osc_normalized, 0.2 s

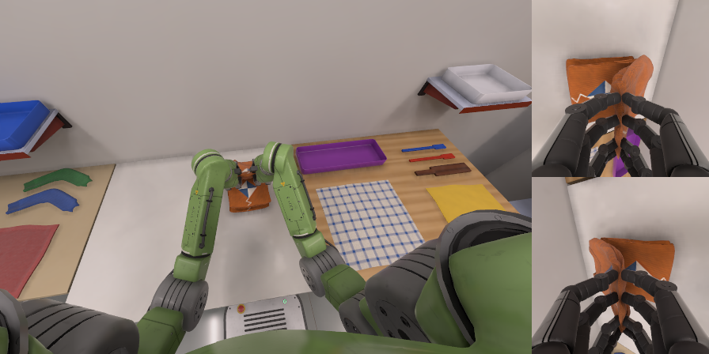R 540 -47 1000, 47 16 -87, -88 -1 -47, 1, tips 18 -9 144, 18 7 143, -18 7 144, -18 -10 144. L 536 48 1001, 48 -14 -87, 88 5 48, 0, tips 18 9 144, 18 -6 144, -18 -7 144, -18 9 145. Base. Head -8 55. Camera 104 -10 1603, 57 -8 -82, -14 -99 0

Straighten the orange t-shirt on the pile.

[-0.064, -0.002, -0.073, 0.005, -0.008, 0.000, 1.00, 0.000, 0.000, 0.000, 0.000, 0.000, 0.000, 0.000, 0.000, 0.000, 0.000, 0.000, 0.000, -0.062, -0.001, -0.069, 0.000, 0.000, 0.000, 1.00, 0.000, 0.000, 0.000, 0.000, 0.000, 0.000, 0.000, 0.000, 0.000, 0.000, 0.000, 0.000, 0.000, 0.000, 0.000, 0.000, 0.000]
